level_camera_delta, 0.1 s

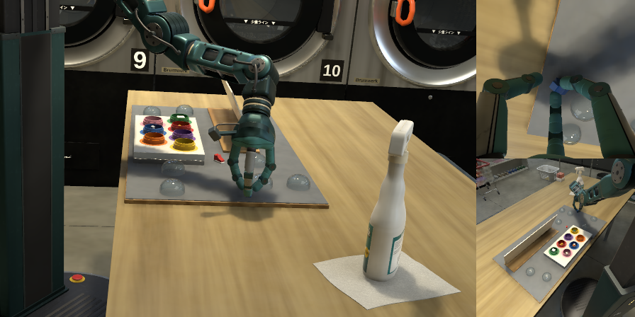R 65 520 1421, 0 100 0, 11 0 99, 24, tips 0 -30 152, 14 8 152, -13 7 153. Base. Camera 560, 2 31 95, 100 -8 0

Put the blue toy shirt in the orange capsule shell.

R500492500500500500499t500500500i500499500m501499499 B500500500
